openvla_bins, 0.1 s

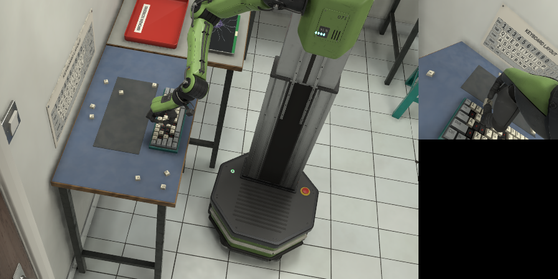R -172 -58 1813, -11 61 79, -99 -16 -2, 5, tips 17 32 107, 18 59 108, 6 44 63, -10 43 56. Base. Camera 1517, 10 -61 -79

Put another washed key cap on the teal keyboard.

127 134 136 128 128 128 0 128 128 128 128 128 128 128 128 128 128 128 128 128 128 128
